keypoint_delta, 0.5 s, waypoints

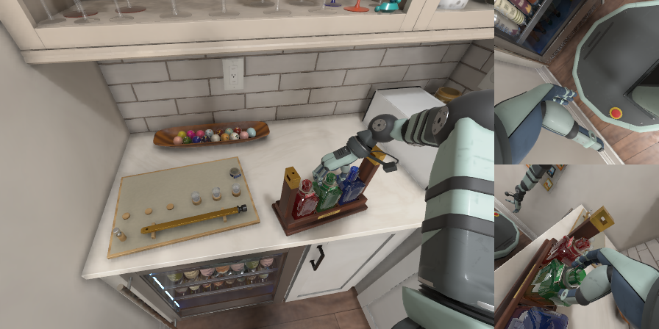R 244 502 431, 2 100 -1, -100 2 -4, 45, tips 12 10 104, 20 68 105, 5 68 105, -8 34 55. L -177 1082 -157, 16 79 -59, 21 -61 -77, 81, tips 13 10 103, 18 -89 104, 3 -89 105, -11 -90 102. Base. Head -15 45. Camera 1562, 0 71 71, 100 0 0

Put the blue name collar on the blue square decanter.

R492452505507499498492499502t500497500i500504500m500504500r500500500 L500500500 B500500500
